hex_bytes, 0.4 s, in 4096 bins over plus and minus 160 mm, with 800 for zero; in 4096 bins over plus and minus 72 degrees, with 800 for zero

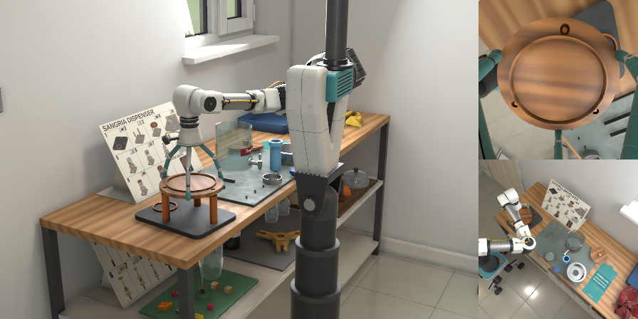R -158 726 1860, 0 100 0, 1 0 100, 175, tips 0 -108 191, 92 54 192, -93 54 193. Base. Camera 846, 0 32 95, 100 1 0

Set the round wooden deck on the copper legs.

80680784C800800800000800800800800800800800800800800800800
